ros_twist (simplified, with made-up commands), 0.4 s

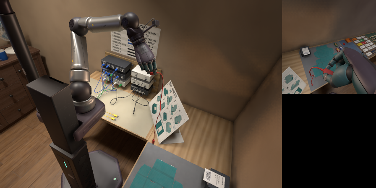R 209 -337 603, 26 -28 -92, -73 -68 -1, 3, tips 15 35 124, 16 60 125, 7 45 63, -10 43 56, -22 41 51. Base. Camera -408 -537 997, 71 29 -64, 44 -89 9

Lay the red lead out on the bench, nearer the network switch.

twist: {linear: {x: 0.116, y: 0.172, z: -0.004}, angular: {x: 0.00, y: 0.01, z: -0.04}}
gripper: {position: 0.000}
thumb: {thumb_x: 0.000, thumb_y: 0.000, thumb_z: 0.000}
index: {index_x: 0.000, index_y: 0.000, index_z: 0.000}
middle: {middle_x: 0.000, middle_y: 0.000, middle_z: 0.000}
ring: {ring_x: 0.000, ring_y: 0.000, ring_z: 0.000}
little: {little_x: 0.000, little_y: 0.000, little_z: 0.000}
cmd_vel: {linear: {x: 0.000, y: 0.000}, angular: {z: 0.000}}
